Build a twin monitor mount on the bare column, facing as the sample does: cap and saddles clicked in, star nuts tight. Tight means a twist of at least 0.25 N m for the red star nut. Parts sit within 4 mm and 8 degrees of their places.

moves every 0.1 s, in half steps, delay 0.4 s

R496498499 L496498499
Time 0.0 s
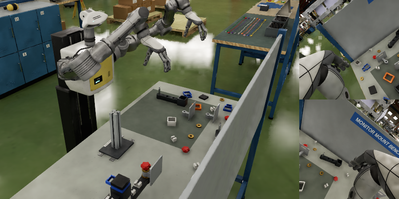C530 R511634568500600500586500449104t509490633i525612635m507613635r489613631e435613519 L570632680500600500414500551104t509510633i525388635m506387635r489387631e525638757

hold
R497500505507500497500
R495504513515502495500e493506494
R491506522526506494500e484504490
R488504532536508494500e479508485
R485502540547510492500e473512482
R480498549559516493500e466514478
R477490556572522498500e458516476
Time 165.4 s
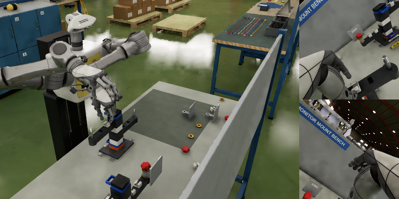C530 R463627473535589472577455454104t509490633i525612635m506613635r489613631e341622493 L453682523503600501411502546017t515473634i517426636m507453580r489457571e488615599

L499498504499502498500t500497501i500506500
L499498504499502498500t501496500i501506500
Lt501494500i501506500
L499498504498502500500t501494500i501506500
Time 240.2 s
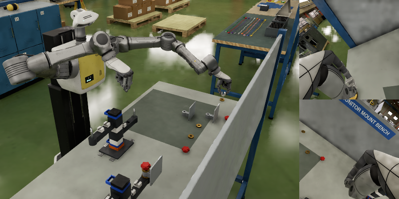C530 R475647533500600500586500450000t519549627i518556635m507548568r489547559e370617515 L623716656502600499401502512009t516466634i517431635m507451568r489453560e532653722

Rm500499503r500499503 Lt502473490
Rm500498506r500498505 Lt502473490
Rt505523490i504477488m500498506r500498505 L494494499t502473490
Rt509543474i509458467 L476482488500502500500t502473490
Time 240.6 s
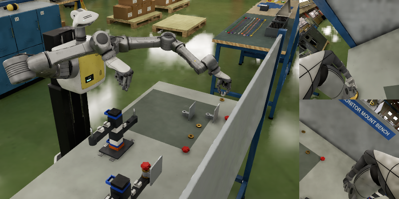C530 R475647533500600500586500450000t518543629i520555636m507550564r489547558e370617515 L623716656502600499401502512009t516466634i517431635m507451568r489453560e532653722

Rt511547466i513455458m500501499r500501499 L453466473500504498500t502473490
Rt509539474i511460468m500500497r500501497 L426456456500506498500t502473490
Rt507528481i510463476m500500497 L406456443500508500500t502473490
Rt504518487i508468483m500501497r500501497 L399460438500508502500t502473490e499472498
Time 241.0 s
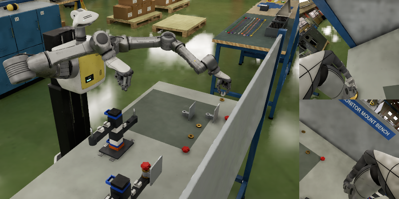C530 R475647533500600500586500450000t518544629i518552635m507547571r489545563e370617515 L622716655502600499401502513009t516466634i517431635m507451568r489453560e532653722

Rt503512492i506476490m500501497 L398462435500506502500t502473490
Rt501506496i504484495m500501497r500501498 L398466435500506502500t502473490
Rt500500499i502494499m500501497r500501498 L398468435500508502500t502473490
Rt499493502i500503501 L398470437501508502500t502473490e505484470
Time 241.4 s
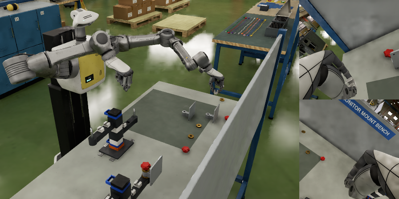C530 R474647533500600500586500450000t519550627i518556635m507548568r489547560e370617515 L603706643503600499402503518009t516466634i517431635m507451568r489453560e531646727

Ri495504501m500500502r500500501 L396468437501508502500t502473490e505478460
Rm500499505r500499504 L394470434500508502500t502473490e505480452
Rt504520492i504477489m500498507r500498506 L394474434500506502500t502473490
Rt509541476i510455468r500498504 L394476434501506502500t502473490
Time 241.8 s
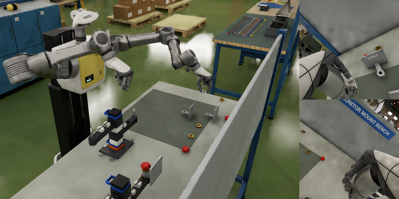C530 R475647533500600500586500450000t518544628i521555636m507550564r489547558e370617515 L581699629503600499403504523009t516466634i517431635m507451568r489453560e531642723

Rt511548464i514452454m500500501r500500501 L396476435501508502500t502473490
Rt509541470i512457463m500500497r500501497 L396478435500508502500t502473490e500482428
Rt507531478i511460471 L396480437500508502500t502473490
Rt505521485i509464479m500500497r500501497 L394480436500508502500t502473490
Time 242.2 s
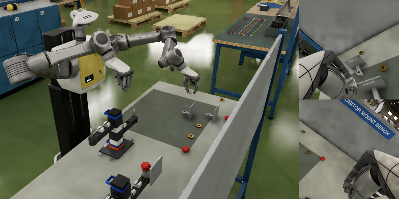C530 R474647533500600500586500450000t518545628i518553635m507548571r489545563e370617515 L558694615503600499404503528009t516466634i517431635m507451568r489453560e532639713

Rt503514490i507471486m500501497r500501498 L396482437500506502500t502473490
Rt502508494i505479492m500501497r500501498 L396486437500506500500t502473490e486484410
Rt501503498i504488497m500501497r499501498 L396488437500508500500t502473490
Rt500497501i502497500m500501497r499501498 L396490437500508500500t502473490
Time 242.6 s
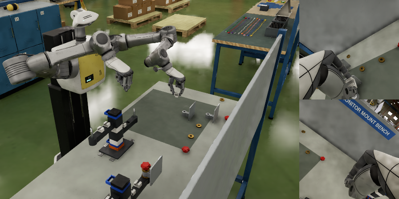C530 R474647533500600500586500450000t519552626i518558635m507548568r489546560e370617515 L539690602502600498406503533009t516466634i517431635m507451568r489453560e532636702

Rt499493502i501503501m500501500r500501500 L396496437500508502500t502473490
Ri498503501m500499504r500499503 L396500437500508502500t502473490e463498403
Rm500498507r500498505 L397504439500506502500t502473490e456494406
Rt504521492i504477489m500498507r500498505 L397514439500506500500t502473490i504528489
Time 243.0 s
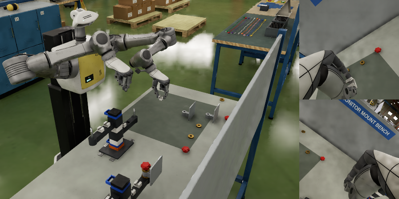C530 R474647532500600500586500450000t518545628i521555636m507549564r489547558e370617515 L513687585503600498408503538009t516466634i517431635m507451568r489453560e528632677

Rt509542477i510455468 L401526442500508500500t502473490
Rt511548464i514452454m500501500r501500500 L413540449498506501500t502473490
Rt509541471i512456463m500500497r500501497 L433550460498506501500t502473490
Rt507531478i511459471m500500497 L458554478t502473490
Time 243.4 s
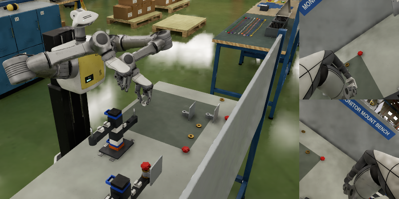C530 R474647532500600500586500450000t517541629i519557636m507548569r489546562e370617515 L493688573502600498409502542009t516466634i517431635m507451568r489453560e521631661

Rt505521485i509463479m500500497r500501497 L479550491t502473490
Rt503514490i507470486m500501497r500501497 L492530498t502473490
Rt502508494i506478492m500501497 Lt502473490
Rt501503498i504487497m500501497r500501498 Lt502473490
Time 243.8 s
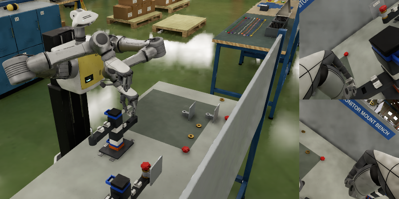C530 R474647532500600500586500450000t520553627i518558635m507548569r489546561e370617515 L475699562502600499411502546009t516466634i516431635m507451568r489453560e510639642

Rt500497501i502497500m500501497r500501498 Lt502473490
Rt499493502i501503501m500501499r500501500 Lt502473490
Rm500499504r500499503 Lt502473490
Rm500498506r500498505 L501498504t502473490
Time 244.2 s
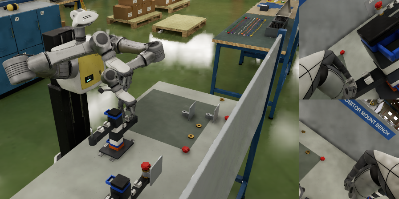C530 R474647533500600500586500450000t518546628i518555635m507549565r489547558e370617515 L474703561501600498411502546009t516466634i517431635m507451568r489453560e510641640

Rt504521492i504478490m500498507r500498506 L503498505t502473490
Rt509542476i509458469r500499503 Lt502473490
Rt511546469i513455461m500501499r500501499 L499498504t502473490
Rt509537475i511461469m500500497r500501497 Lt502473490
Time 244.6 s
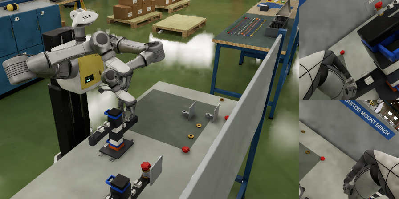C530 R474647532500600500586500450000t517540630i519556636m507548568r489546560e370617515 L474703561501600498411502546009t516466634i517431635m507451568r489453560e510641641

Rt506528482i509465477m500500497 Lt502473490
Rt504518488i507470484m500501497r500501497 L499500504500502498500t502473490
Rt502510493i505478491m500501497 L497502503501502496500t502473490e497492497
Rt501504496i504486496m500501497r500501498 L498504501501502496500t502473490
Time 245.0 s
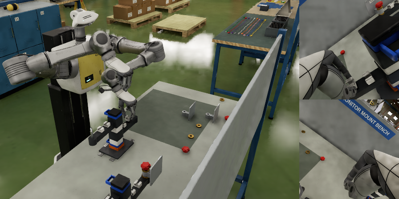C530 R474647533500600500586500450000t519550628i518556635m507548570r489546562e370617515 L474703561501600498411502546009t516466634i517431635m507451568r489453560e510641641

Rt500498500i502496500m500501497r500501498 L498506501t502473490
Rt499493502i500503501 L500506502t502473490
Rm500499503r500499502 L500508502t502473490
Rm500498506r500499504 L500508502t502473490
